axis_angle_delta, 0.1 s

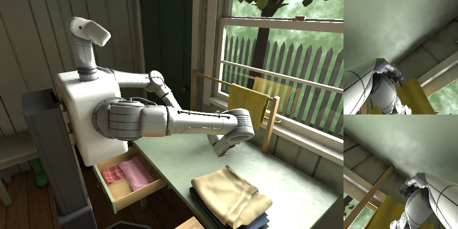R 814 -134 960, 95 2 32, 32 1 -95, 69, tips 12 8 134, 25 93 135, 6 94 135, -12 94 132. L 815 66 959, 95 -5 32, -32 2 95, 68, tips 12 -9 135, 25 -93 136, 7 -93 135, -11 -94 132. Base. Camera -82 -755 1598, 48 75 -46, 84 -55 -2

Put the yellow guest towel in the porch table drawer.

right position: 1.8 -0.3 -0.1; rotation: 0.07 -0.93 0.35 1.2; gripper: 6.9; thumb: 0.0 -0.1 0.0; index: 0.0 0.0 0.0; middle: 0.0 0.0 0.0; ring: 0.0 0.0 0.0
left position: 1.8 0.7 -0.3; rotation: 0.16 -0.97 -0.19 1.5; gripper: 6.9; thumb: -0.1 0.0 0.0; index: 0.0 0.0 0.0; middle: 0.0 -0.1 0.0; ring: 0.0 0.0 0.0
base: 0.0 0.0 0.0
